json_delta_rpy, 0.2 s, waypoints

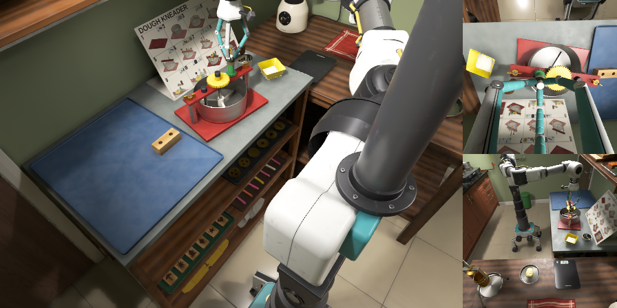R 589 -468 1048, 3 4 -100, 53 85 5, 16, tips 0 -14 198, 13 7 198, -12 7 199. Base. Camera -32 250 1677, 42 -47 -78, -78 -63 -5

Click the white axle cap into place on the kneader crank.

{"arm": {"position": {"x": 0.6, "y": 0.8, "z": 13.8}, "rotation": {"roll": -0.7, "pitch": 0.5, "yaw": 0.0}, "thumb": {"thumb_x": 0.0, "thumb_y": 0.1, "thumb_z": -0.2}, "index": {"index_x": -0.2, "index_y": -0.3, "index_z": 0.3}, "middle": {"middle_x": 0.4, "middle_y": -0.7, "middle_z": -0.3}}, "base": {"forward": 0.2, "left": 0.1, "turn_left": 0.0}}
